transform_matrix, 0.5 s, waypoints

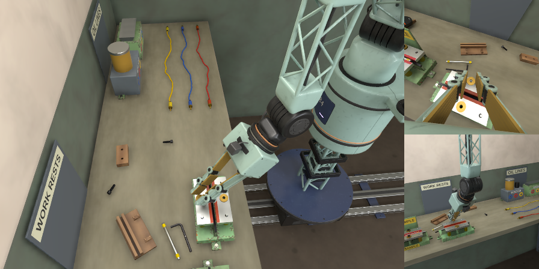R 678 394 109, 64 17 -75, 26 -97 0, 24. Base. Camera 718 784 849, -7 -64 -77, -100 10 0
matrix: 0.724 0.255 0.641 0.678 0.194 -0.967 0.166 0.394 0.662 0.004 -0.749 0.109; gripper: 0.024
base: 0.000 0.000 0.000

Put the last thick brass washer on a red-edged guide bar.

matrix: 0.727 0.258 0.636 0.677 0.195 -0.966 0.169 0.393 0.658 0.001 -0.753 0.105; gripper: 0.019
